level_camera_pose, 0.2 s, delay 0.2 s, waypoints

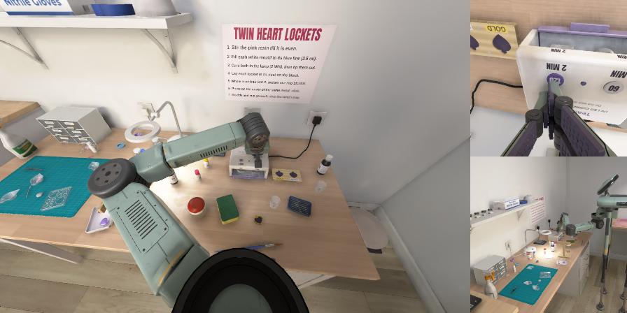R 101 470 478, 19 87 46, -98 17 8, 0. Base. Head 4 45. Camera 575, 0 71 71, 100 0 0
R525618369519587546402517508000 B500500500 E500500

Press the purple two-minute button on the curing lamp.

R525620369519587546402518508000
